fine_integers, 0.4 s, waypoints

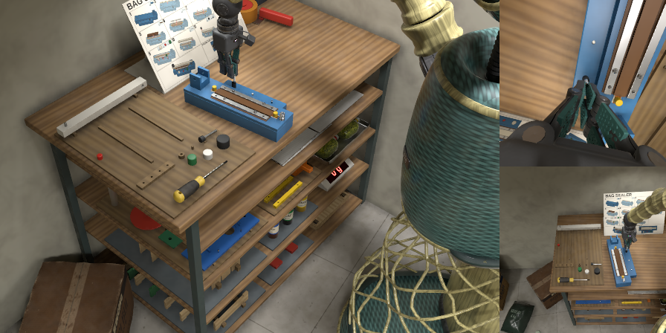R 639 -498 93, 0 0 -100, 64 77 0, 5. Base. Camera 601 1130 1276, -1 -71 -70, -100 1 0
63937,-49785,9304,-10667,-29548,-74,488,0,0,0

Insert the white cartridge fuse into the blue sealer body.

63929,-49819,8861,-10668,-29548,-79,225,1,1,-3
